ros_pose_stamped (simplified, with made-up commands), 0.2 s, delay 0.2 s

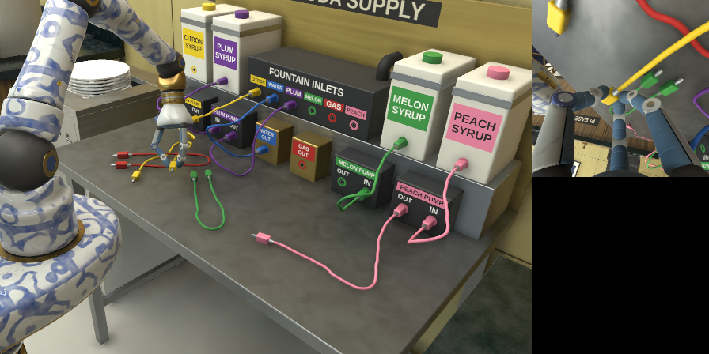R 457 68 63, -26 -38 -89, 79 -62 3, 8, tips 0 -26 145, 5 2 147, -5 1 146. Base. Camera -230 -817 648, 66 57 -49, 67 -74 4
pose: {position: {x: 0.4566, y: 0.0682, z: 0.0634}, orientation: {x: 0.876, y: 0.422, z: -0.203, w: 0.117}}
gripper: {position: 0.0081}
thumb: {thumb_x: 0.0000, thumb_y: -0.0261, thumb_z: 0.1451}
index: {index_x: 0.0045, index_y: 0.0019, index_z: 0.1466}
middle: {middle_x: -0.0050, middle_y: 0.0010, middle_z: 0.1460}
base: {forward: 0.0000, left: 0.0000, turn_left: 0.000}

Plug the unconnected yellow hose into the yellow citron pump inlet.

pose: {position: {x: 0.4462, y: 0.1181, z: 0.1487}, orientation: {x: 0.785, y: 0.569, z: -0.188, w: 0.160}}
gripper: {position: 0.0282}
thumb: {thumb_x: 0.0000, thumb_y: -0.0006, thumb_z: 0.1320}
index: {index_x: -0.0285, index_y: -0.0166, index_z: 0.1141}
middle: {middle_x: 0.0275, middle_y: -0.0161, middle_z: 0.1149}
base: {forward: -0.0001, left: 0.0000, turn_left: 0.000}
